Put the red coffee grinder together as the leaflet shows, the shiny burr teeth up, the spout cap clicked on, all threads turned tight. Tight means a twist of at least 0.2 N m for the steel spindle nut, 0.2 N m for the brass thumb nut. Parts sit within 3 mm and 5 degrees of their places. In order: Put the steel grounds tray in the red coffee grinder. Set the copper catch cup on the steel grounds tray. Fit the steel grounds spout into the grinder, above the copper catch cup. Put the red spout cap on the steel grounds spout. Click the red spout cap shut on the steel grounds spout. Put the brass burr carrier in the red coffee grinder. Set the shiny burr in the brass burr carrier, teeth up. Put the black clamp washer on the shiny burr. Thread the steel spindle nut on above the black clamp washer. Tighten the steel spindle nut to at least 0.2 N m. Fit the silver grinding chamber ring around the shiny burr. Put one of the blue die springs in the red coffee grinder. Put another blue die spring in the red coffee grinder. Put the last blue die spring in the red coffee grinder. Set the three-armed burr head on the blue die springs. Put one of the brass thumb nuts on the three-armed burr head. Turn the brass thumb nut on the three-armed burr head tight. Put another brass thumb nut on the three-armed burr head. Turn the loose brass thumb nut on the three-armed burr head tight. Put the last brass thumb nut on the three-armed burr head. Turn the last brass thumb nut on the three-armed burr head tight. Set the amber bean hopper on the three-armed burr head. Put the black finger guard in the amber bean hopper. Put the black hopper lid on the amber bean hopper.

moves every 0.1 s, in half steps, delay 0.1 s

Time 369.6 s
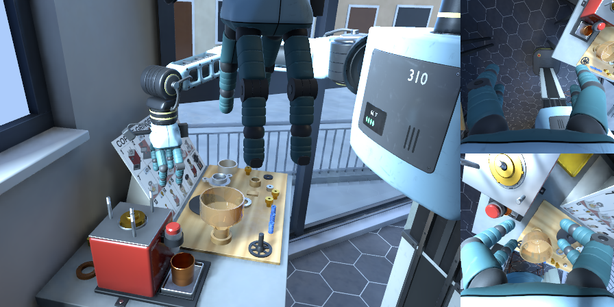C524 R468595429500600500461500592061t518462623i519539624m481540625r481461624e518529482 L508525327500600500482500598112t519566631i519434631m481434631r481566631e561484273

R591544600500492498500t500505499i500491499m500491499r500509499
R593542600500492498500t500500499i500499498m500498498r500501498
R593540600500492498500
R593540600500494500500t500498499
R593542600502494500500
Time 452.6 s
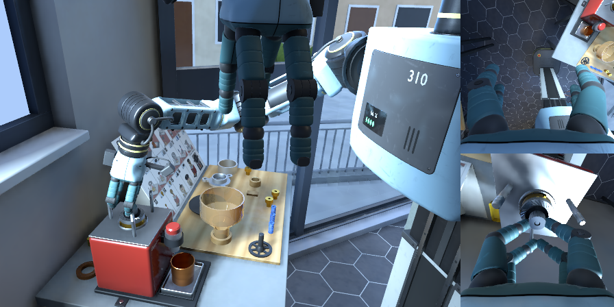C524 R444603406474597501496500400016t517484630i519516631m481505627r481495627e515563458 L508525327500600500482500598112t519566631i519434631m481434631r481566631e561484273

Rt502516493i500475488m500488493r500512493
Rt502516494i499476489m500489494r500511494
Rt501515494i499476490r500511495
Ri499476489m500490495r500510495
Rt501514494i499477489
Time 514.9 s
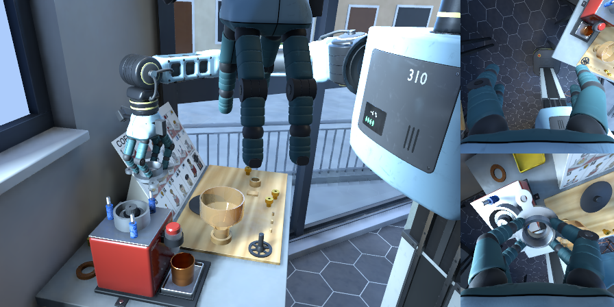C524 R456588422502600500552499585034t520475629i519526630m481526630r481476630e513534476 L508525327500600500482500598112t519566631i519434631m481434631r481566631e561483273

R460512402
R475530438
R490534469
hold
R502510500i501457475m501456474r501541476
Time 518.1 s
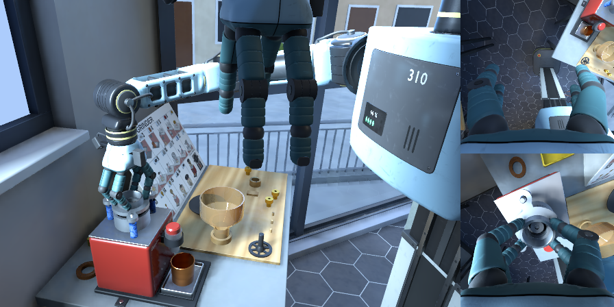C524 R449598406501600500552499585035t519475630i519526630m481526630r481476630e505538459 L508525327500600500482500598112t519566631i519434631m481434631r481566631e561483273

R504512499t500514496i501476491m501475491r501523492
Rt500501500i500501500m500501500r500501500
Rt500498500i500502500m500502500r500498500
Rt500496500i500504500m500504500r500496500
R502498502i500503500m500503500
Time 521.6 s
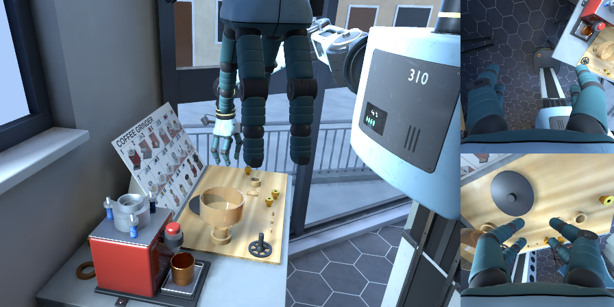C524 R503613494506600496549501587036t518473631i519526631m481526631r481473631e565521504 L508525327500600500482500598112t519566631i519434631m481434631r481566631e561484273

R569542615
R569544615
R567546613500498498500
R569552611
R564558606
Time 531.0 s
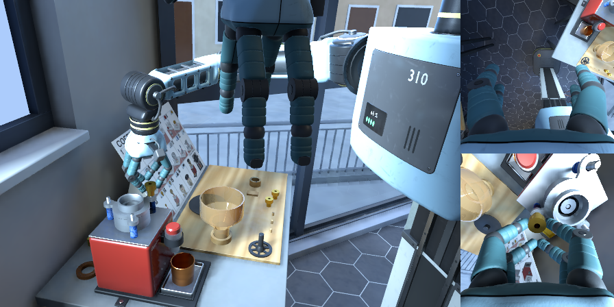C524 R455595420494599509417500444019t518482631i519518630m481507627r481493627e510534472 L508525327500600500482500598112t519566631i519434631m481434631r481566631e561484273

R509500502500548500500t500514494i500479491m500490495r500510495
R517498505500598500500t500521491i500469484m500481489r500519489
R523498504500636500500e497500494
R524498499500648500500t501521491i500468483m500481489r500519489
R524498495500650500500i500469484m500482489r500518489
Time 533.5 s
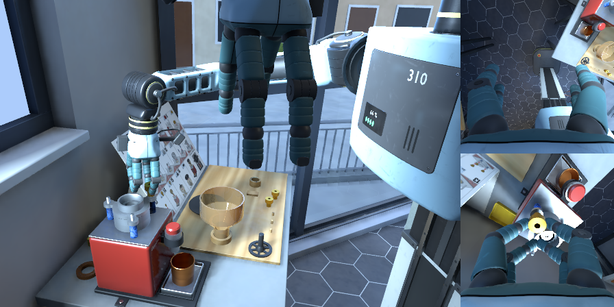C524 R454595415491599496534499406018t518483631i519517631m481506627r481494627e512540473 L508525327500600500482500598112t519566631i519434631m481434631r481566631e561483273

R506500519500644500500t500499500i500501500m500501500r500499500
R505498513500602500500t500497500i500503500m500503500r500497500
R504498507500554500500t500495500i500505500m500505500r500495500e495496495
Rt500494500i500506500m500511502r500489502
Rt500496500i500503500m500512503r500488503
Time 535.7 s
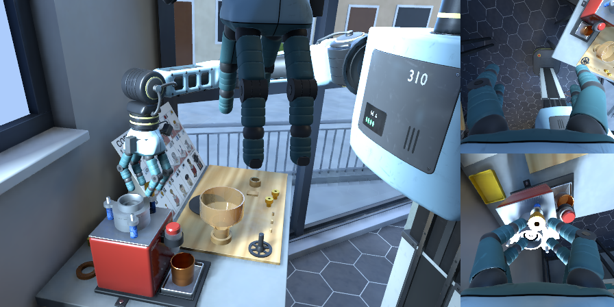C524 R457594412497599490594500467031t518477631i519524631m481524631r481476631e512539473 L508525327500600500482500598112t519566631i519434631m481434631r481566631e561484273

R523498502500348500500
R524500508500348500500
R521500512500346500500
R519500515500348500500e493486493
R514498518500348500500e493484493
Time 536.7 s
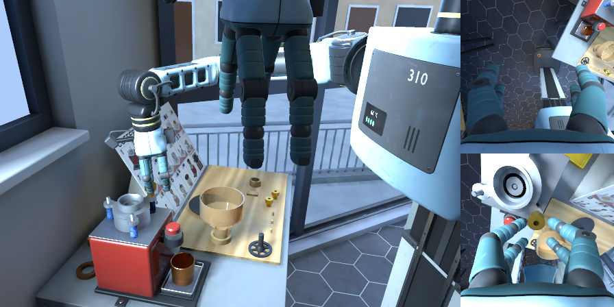C524 R462594418510599504468500595031t518477631i519524631m481524631r481476631e510536471 L508525327500600500482500598112t519566631i519434631m481434631r481566631e561483273

R489498514500348500500
R484500513500348500500
R481500508500348500500
R480502504500346500500t500504500i500495500m500496500r500504500
R481504498500346500500
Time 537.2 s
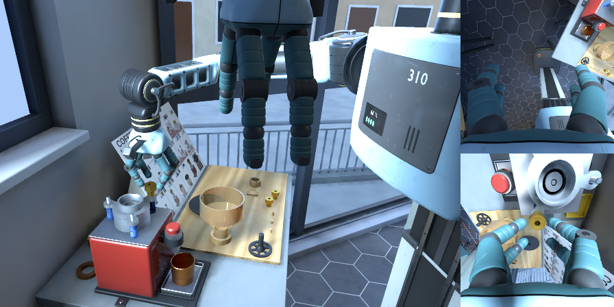C524 R459594421501599510401500513031t518477631i519524631m481524631r481476631e510535471 L508525327500600500482500598112t519566631i519434631m481434631r481566631e561483273

R483504495500356500500t500504500i500495500m500496500r500504500
R489504496500398500500t500504500i500499500m500496500r500504500
R495500497500444500500t500504500i500501500m500496500r500504500
Rm500496500r500504500
R502498500t500510496i500481493m500485494r500515494
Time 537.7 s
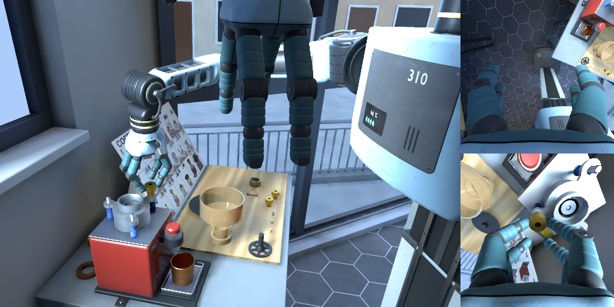C524 R455595420494599508421500439022t518482631i519521631m481518631r481483631e511534472 L508525327500600500482500598112t519566631i519434631m481434631r481566631e561483273

Rt500521489i500465482m500470483r500530483
Rt500527485i500458474m500465476r500535476
R505498503500528502500t500523488i500463478m500478485r500522485
R511498506500574500500t500522489i500464479m500480487r500520487
R518498507500618500500t501521490i500465480m500481488r500519488
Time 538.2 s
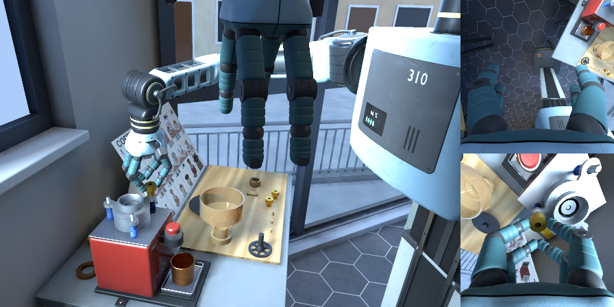C524 R456595420494599508420500441017t518484630i519518631m481505626r481495626e511534472 L508525327500600500482500598112t519566631i519434631m481434631r481566631e561483273

R521498504500642500500i500466481e494502491
R524498499502650500500t500520490m500481489r500518489
R524498495502652500500m500482489
R521498492500652500500i500467482
R520498488500652500500
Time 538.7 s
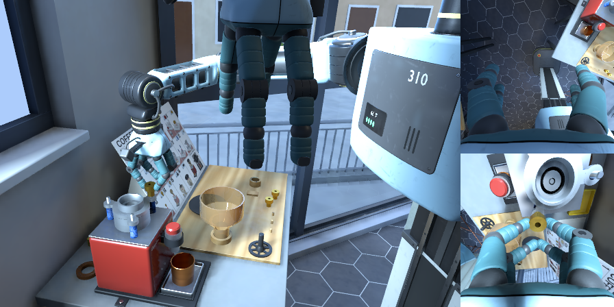C524 R460595420504599510409500542018t518484630i519518631m481505626r481495626e510535471 L508525327500600500482500598112t519566631i519434631m481434631r481566631e561484273

R515498485500652500500
R513498481500652500500
R508498480500652500500
R504498481500652500500t501522489i500467481m500481488r500519488
R498498480500652500500
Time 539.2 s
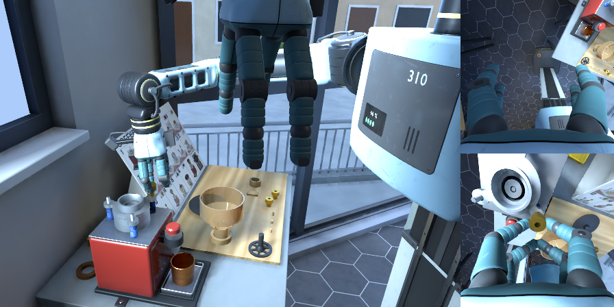C524 R462595416511599501497500600018t518484630i519517631m481505626r481495626e511537471 L508525327500600500482500598112t519566631i519434631m481434631r481566631e561484273

R495498483500652500500e503502504
R491498483500652500500
R487498488500652502500i500466480m500480487
R484498493500654502500
R483498497500654502500
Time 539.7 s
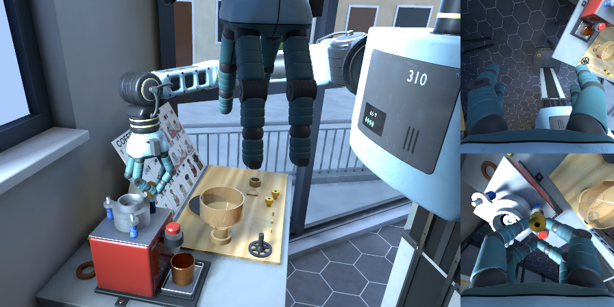C524 R460595412505599491588499547018t519484630i519517631m481505626r481495626e511538472 L508525327500600500482500598112t519566631i519434631m481434631r481566631e561484273

R482498502500652500500
R483498505498652500500t500523489i500466480m500479487r500520487
R484498511500652500500
R487498515500652502500
R489498518500652500500
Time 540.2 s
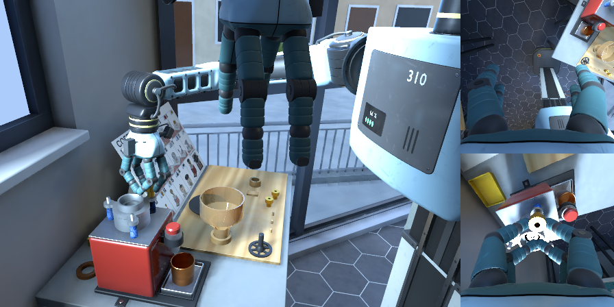C524 R455595413495599491581499441018t519484630i519517631m481505626r481495626e512540473 L508525327500600500482500598112t519566631i519434631m481434631r481566631e561484273

R494498520500652502500
R498498523500652500500t500512495i500481492m500489494r500511494e497500494
R502498522500652500500t500499500i500499500m500500499r500501500
R506498519500626500500t500498500i500502500m500502500r500498500
R506498511502578500500t500496500i500504500m500504500r500496500
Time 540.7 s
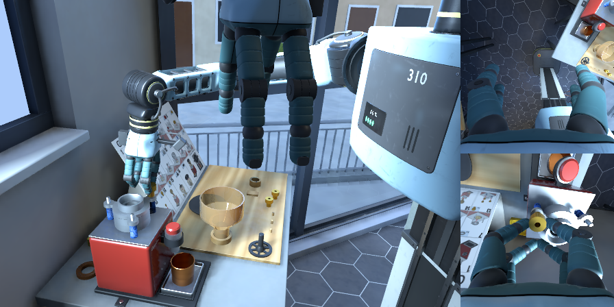C524 R454595417490599501484499401021t518482630i519519631m481507627r481494626e512540473 L508525327500600500482500598112t519566631i519434631m481434631r481566631e561483273

Rt500496500m500503500r500496500
R500498502500510500500
Rt500499500m500506501r500494501
Rt500499501i500501500m500509503r500491503
R504498499500492502500m500510504r500490504
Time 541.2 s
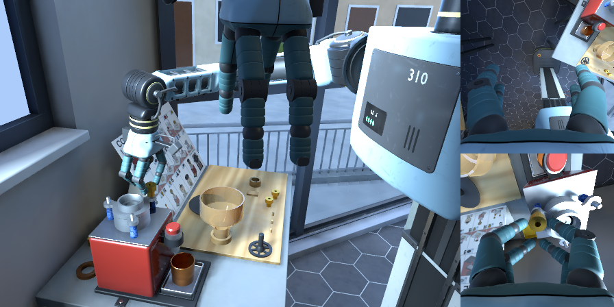C524 R454595418491599504461500408028t518478630i519522631m481512627r481488627e512541472 L508525327500600500482500598112t519566631i519434631m481434631r481566631e561483273

R502498491500450502500t500499501i500501500m500509503r500492503
R501496485500404500500r500494502
R502494481500368500500m500504501
R504492479500354500500
R510494480500348500500
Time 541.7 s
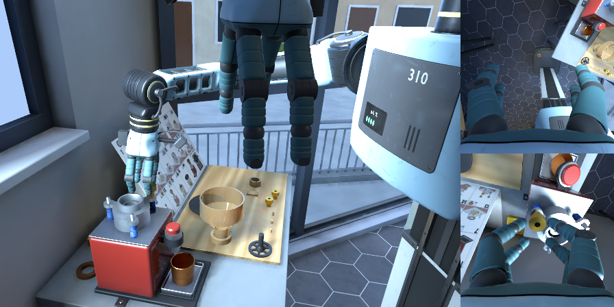C524 R454594416490599499504500400030t518477631i519523631m481522631r481478631e512540473 L508525327500600500482500598112t519566631i519434631m481434631r481566631e561483273

R513496481500348500500r500499500
R517498484500348500500
R520498488500348500500
R523498493500348500500
R524498497498348500500
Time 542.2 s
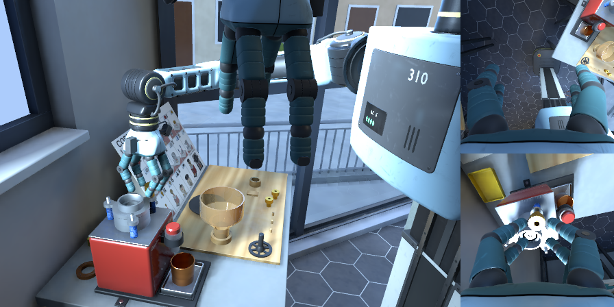C524 R457594412497599490595499469030t518477631i519523631m481523631r481477631e512539473 L508525327500600500482500598112t519566631i519434631m481434631r481566631e561483273

R523498504498348500500
R524500506498348500500
R521500512500348500500
R517500515500348500500e493488493
R514498518500348500500
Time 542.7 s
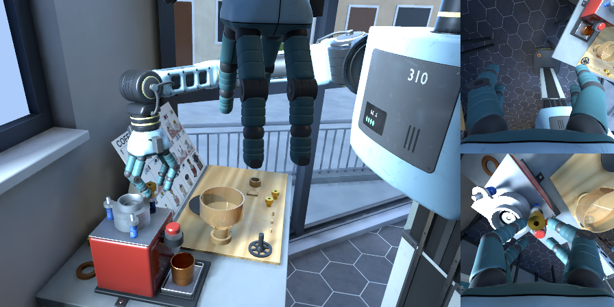C524 R461594414508599493570500572030t518477631i519523631m481523631r481477631e512539472 L508525327500600500482500598112t519566631i519434631m481434631r481566631e561483273

R510498518500348500500
R506498521500348500500
R500498522500348500500
R496498521500348500500
R491498518500348500500
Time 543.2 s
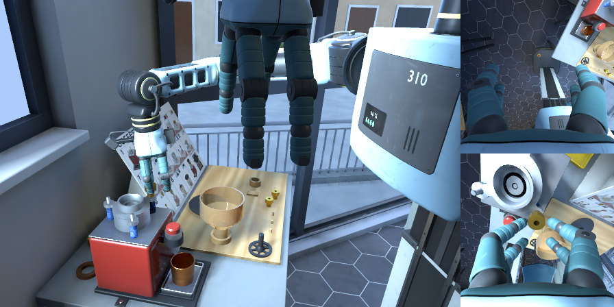C524 R462594418510599504467500594030t518477631i519523631m481523631r481477631e510537471 L508525327500600500482500598112t519566631i519434631m481434631r481566631e561484273

R487498515500348500500
R484498511500350500500
R481500508500350500500
R482502503500348500500t500506500i500495500m500495500r500504500
R482504500500348500500
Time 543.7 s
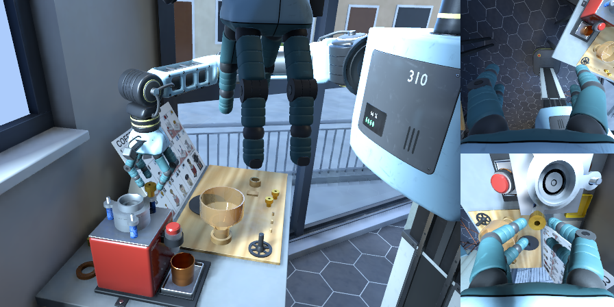C524 R459594421501599510401500513030t518477631i519523631m481523631r481477631e510535471 L508525327500600500482500598112t519566631i519434631m481434631r481566631e561484273

R483504495500356500500t500506500i500495500m500495500r500504500
R489504496500398500500t500501500i500501500m500495500r500504500
R495502497500444500500i500501500r500504500
Rt500507498i500491497m500493498r500507498
Rt500518492i500473489m500478489r500522490
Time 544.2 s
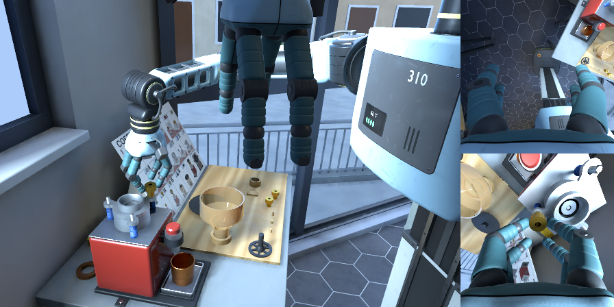C524 R455595420494599508421500439023t518482632i519521631m481516631r481483631e511534472 L508525327500600500482500598112t519566631i519434631m481434631r481566631e561484273

Rt500527486i500462478m500466478r500533479
Rt500524487i500464479m500474483r500526483
R506498501500528500500t500520491i500469484m500484491r500516491
R511498504500574500500t500518492i500471486m500486493r500514493
R517498505500618500500i500472486m500487493r500513493e494500491
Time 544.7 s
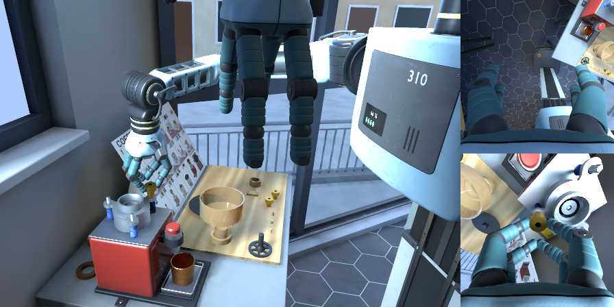C524 R456595420494599509417500444018t518485630i519518631m481505626r481494626e511534472 L508525327500600500482500598112t519566631i519434631m481434631r481566631e561484273

R523498504500642500500t500517492i500473487m500488493r500513493e494502491
R524498499500650500500t500517493i500474488r500512494e497500494
R524498495500652500500t500516493m500489494r500511494e497504494
R521498492500652500500i500475488e499508496
R518498488502652500500i500475489
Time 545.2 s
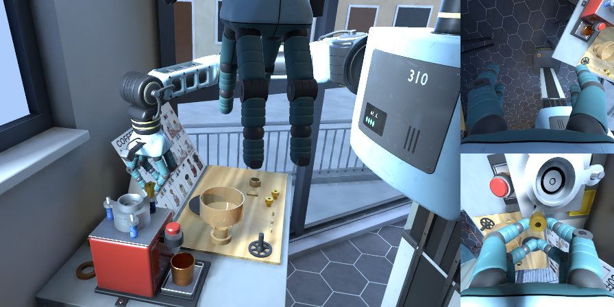C524 R460595420504599509409500542018t518484630i519518631m481505626r481494627e510535471 L508525327500600500482500598112t519566631i519434631m481434631r481566631e561484273

R515498485500652500500
R511498482500652500500
R506498480500654500500
R502498481500654500500
R498498482500652500500
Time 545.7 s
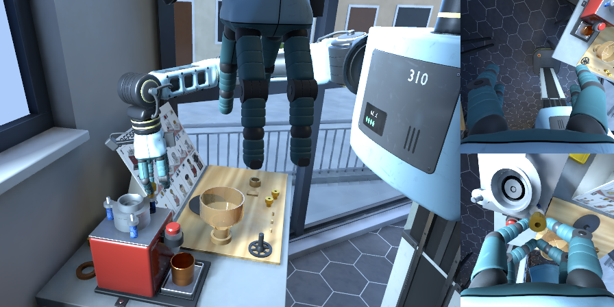C524 R463595417510599502486500599018t518484630i519518631m481505626r481494627e511537471 L508525326500600500482500598112t519566631i519434631m481434631r481566631e561483273

R495498483500652500500i500475488r500512494
R491498485500652500500
R487498488500652500500
R484498493500652500500t501518493i500474488m500488493r500513493
R483498497500652500500
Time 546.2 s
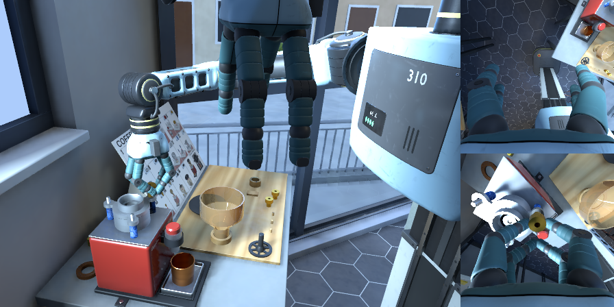C524 R460595412505599491588499547018t518483631i519518630m481505626r481494627e511539472 L508525327500600500482500598112t519566631i519434631m481434631r481566631e561483273

R482498502500654502500e500498502
R483498505500654502500
R484498511500654502500i500476489r500512494
R487498515500652500500t500518493m500489494
R489498518500652500500
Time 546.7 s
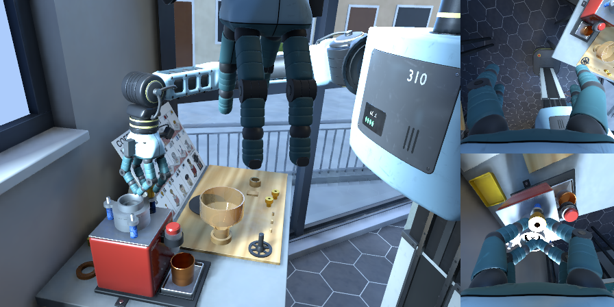C524 R455595413494599492581500441018t519483631i519517631m481505626r481494627e512540473 L508525327500600500482500598112t519566631i519434631m481434631r481566631e561483273

R494498522500652500500t500517493i500476489m500490494r500511494
R498498523500652500500t500509497i500488495m500495497r500505497
R504498522500652500500t501500500i500499500m500499500r500501500
R506498519500626500500t500498500i500502500m500502500r500498500
R506498511500578502500t500496500i500503500m500504500r500496500
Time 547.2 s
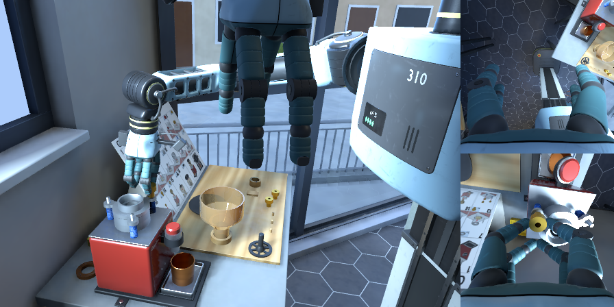C524 R454595417490600501484500401021t519483631i519519631m481506627r481493627e512541472 L508525327500600500482500598112t519566631i519434631m481434631r481566631e561483273

Rt500494500i500505500m500510502r500491502
Ri500505500m500512503r500489503
R502500500500502500500i500503500m500512503r500489503
Ri500499500m500509502r500492502
R502498500i500499500
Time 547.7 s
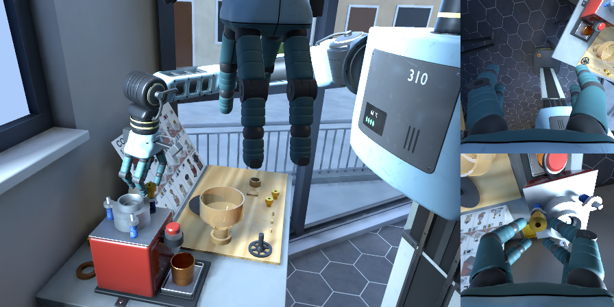C524 R454595418490599504461500408033t519476631i519525631m481519630r481481630e512542472 L508525327500600500482500598112t519566631i519434631m481434631r481566631e561483273

R502498500500492500500i500499500r500497501
R500496492500450500500m500502501
R499494486500402500500
R502492481500368500500
R504492481500354500500
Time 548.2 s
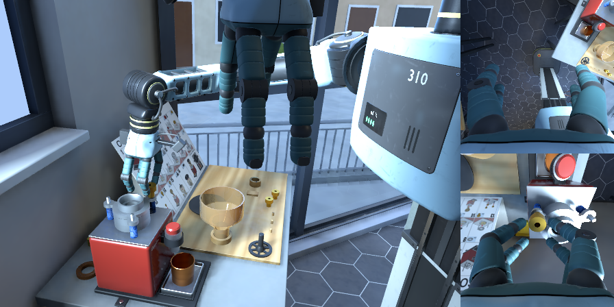C524 R454595417490599501483500401032t519476631i519524631m481523631r481477631e512541472 L508525327500600500482500598112t519566631i519434631m481434631r481566631e561483273

R510494480500350500500e498488502
R513496481500348500500e498490500
R517498484500348500500e498490500
R520498488500348500500
R523498493500348500500
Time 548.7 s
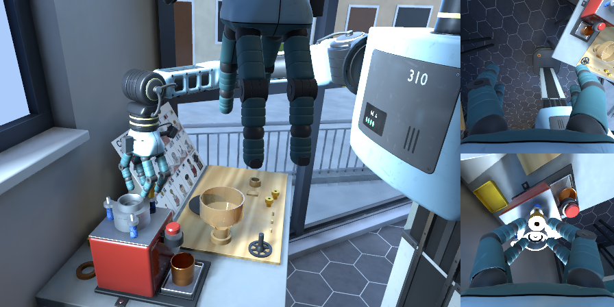C524 R456594413495599491586500449032t519476631i519524631m481523631r481477631e512539473 L508525327500600500482500598112t519566631i519434631m481434631r481566631e561484273

R524500497498348500500
R525500501498348500500
R524498506498348500500
R520498510500348500500
R517498515500348500500
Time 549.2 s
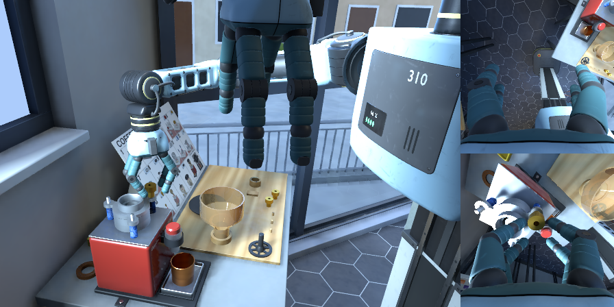C524 R461594413506599491584500554032t519476631i519524631m481523631r481477631e512539472 L508525327500600500482500598112t519566631i519434631m481434631r481566631e561484273

R514498518500348500500
R510498520500348500500
R506498521500348500500
R500498522500348500500
R496500521500348500500
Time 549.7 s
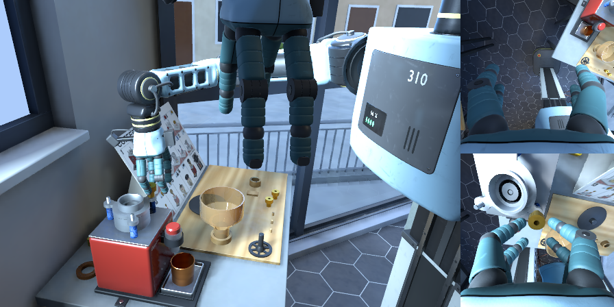C524 R463594417511599501489500599032t519476631i519524631m481523631r481477631e511537471 L508525327500600500482500598112t519566631i519434631m481434631r481566631e561484273

R492500520500348500500
R487500515500348500500
R484498511500348500500
R481500508500348500500e498486500
R480502504500350500500t500505500i500495500m500495500r500505500
